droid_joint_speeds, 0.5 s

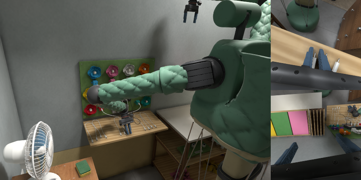R joints -18 135 40 101 -46 93 -144, 659 -338 883, 0 0 -100, 0 100 0, 110. L joints 66 39 -108 86 98 -79 45, 619 231 16, -56 1 -83, 2 100 0, 16. Torso joints 902. Base. Camera -402 910 906, 76 -53 -38, -56 -83 5

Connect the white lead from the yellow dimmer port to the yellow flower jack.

[0.00, 0.00, 0.00, 0.00, 0.00, 0.00, 0.00, 0.00, 0.00, -0.06, 0.03, -0.13, 0.03, -0.05, -0.07, 0.85, 0.000, 0.000, 0.000, 0.000]
